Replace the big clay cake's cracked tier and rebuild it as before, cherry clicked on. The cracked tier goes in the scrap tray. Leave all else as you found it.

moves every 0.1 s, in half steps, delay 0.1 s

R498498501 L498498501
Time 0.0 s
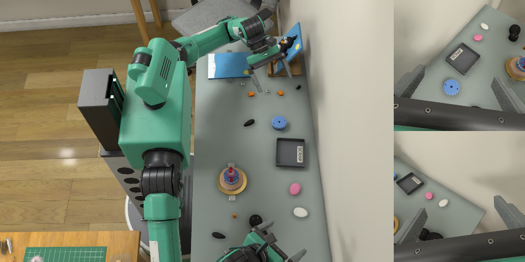C559 R536808339565557551567491426110e446850294 L538821481534567434411502455110e499850581

R498494501 L498496501
R496486502e500488500 L498488501e500490500
R496476502e500478500 L499476503e498478501
R496466502e500466500 L497466504e498468501
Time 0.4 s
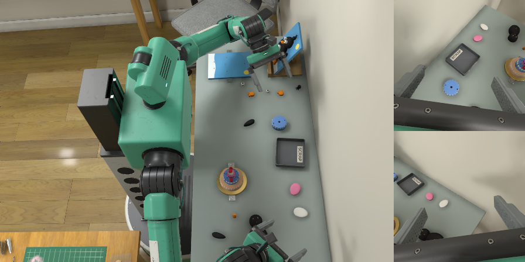C559 R536806339565557551567491426110e446848294 L538819481534567434411502455110e499849580

R498458501e501458497 L496458502e502462499
R498448501e502450495 L498450501e507456497
R498450501e502450495 L498450501e505456497
R499456503e499456498 L498456501e502460499
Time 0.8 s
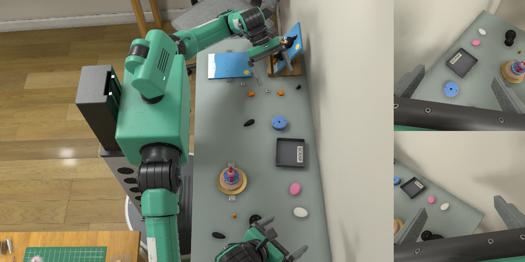C559 R536796339565557551567491426110e446840293 L538809481534567434411502455110e500840580

R497458504e500460500 L496460502e498462501
R496458502e500460500 L496460502e500460500
R496460502e500462500 L496460502e500462500
R498462501e500462500 L498462501e497464499
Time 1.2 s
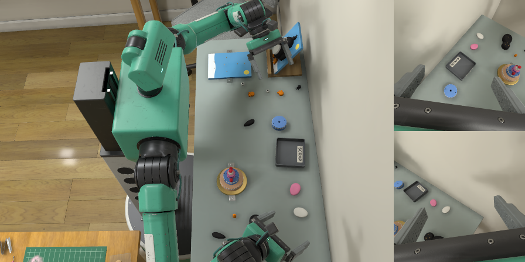C559 R536788339565557551567491426110e446830293 L538802481534567434411502455110e500831580

R498460501e500460500 L498460501e497462499
R498456501e500456500 L498456501e500458500
R496456502e500456500 L497456504e500458500
R496456502e500458500 L497458504e500460500
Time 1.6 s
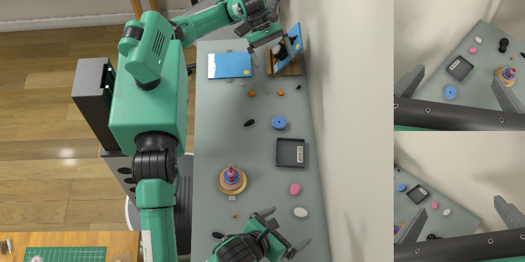C559 R536778339565557551567491426110e446821293 L538792481534567434411502455110e500822580

R497456504e500458500 L498458501e500460500
R499456503e500456500 L498456501e500460500
R498454501e499454498 L498454501e502458499
R496456502e499456498 L496456502e500460500
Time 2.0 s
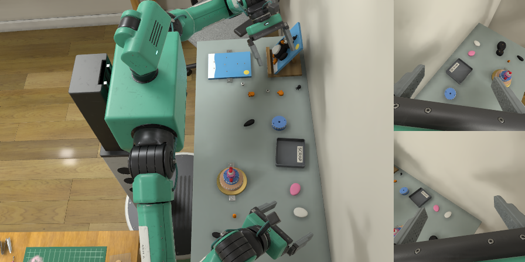C559 R536770339565557551567491426110e446812293 L538784481534567434411502455110e500813580

R496458502e500458500 L496458502e500462500
R498458501e500460500 L497460504e498462501
R498464501e499464503 L498466501e496466500
R496474502e498474505 L498474501e492472502
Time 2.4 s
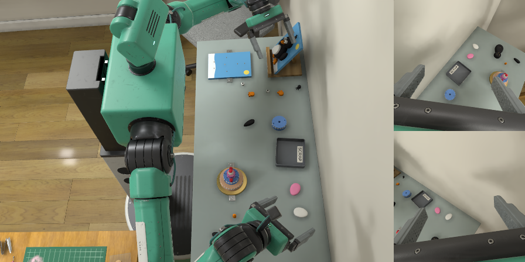C559 R536760339565557551567491426110e446803293 L538774481534567434411502455110e500804580

R496486502 L498486501
hold
hold
hold
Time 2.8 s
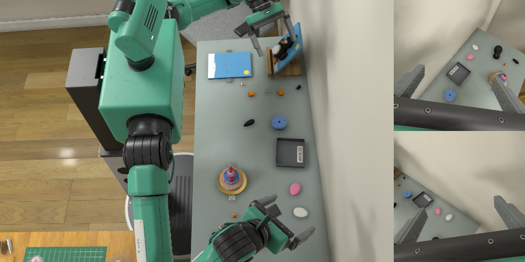C559 R536758339565557551567491426110e446800294 L538771481534567434411502455110e499800581

hold
hold
B497500500
B488501500
B476502500
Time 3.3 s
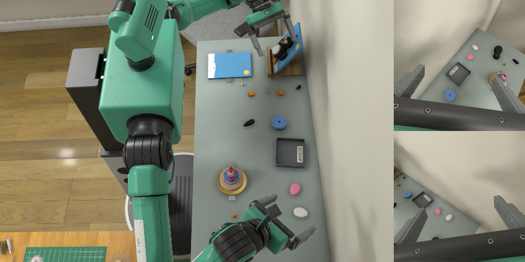C559 R536758339565557551567491426110e446800294 L538771481534567434411502455110e499800581

L488494503 B463504500
B453505500
B445505500
B440505500
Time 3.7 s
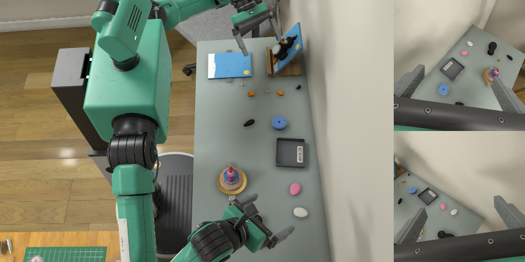C559 R520758340565557551567491426110e431800295 L522771483534567434411502455110e484799582

B438506500
B438506500
B442505500
B447505500
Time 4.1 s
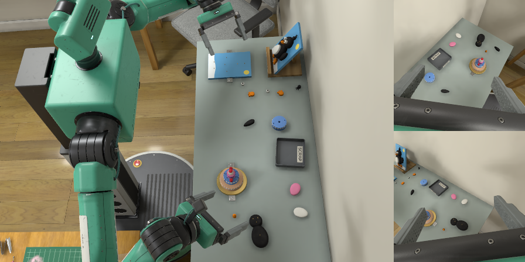C559 R493758343565557551567491426110e404800298 L495771486534567434410502455110e457800585

B456504500
B466503500
B478502500
B490501500
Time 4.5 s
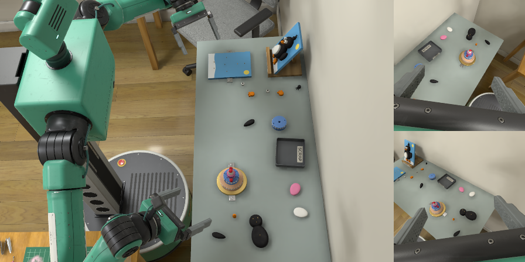C559 R473758345565557551567490426110e384800300 L475771488535567434411502455110e437800587

hold
hold
hold
hold
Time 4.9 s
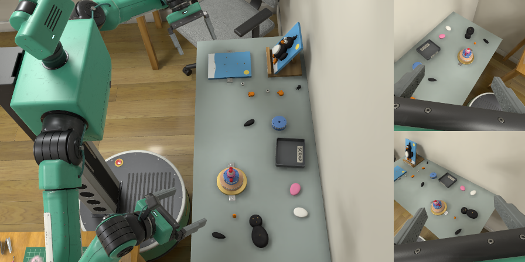C559 R471758345565557551567491426110e382800300 L473771488534567434411502455110e435800587

hold
hold
hold
hold
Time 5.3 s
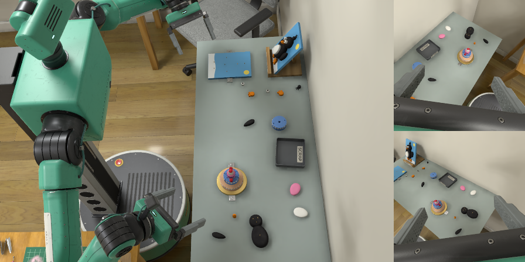C559 R471758345565557551567491426110e382800300 L473771488534567434411502455110e435800587

hold
R498508510500500500460 L502512495500502500460
R499522521499500503460 L507528483502504499460
R503544534497500504460 L516550470503506501460
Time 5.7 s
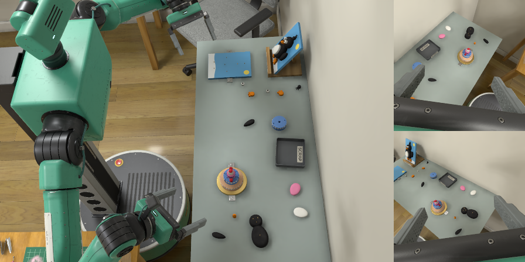C559 R471759346565557551567491426109e381800300 L474772487534567434410502456110e434800587

R508560545497502504460 L523568460503508501463
R510572553498502505471 L528580453504510503500
R508576558498500505500 L529584450504512503500
R509578560498500505500 L529586450504512500500
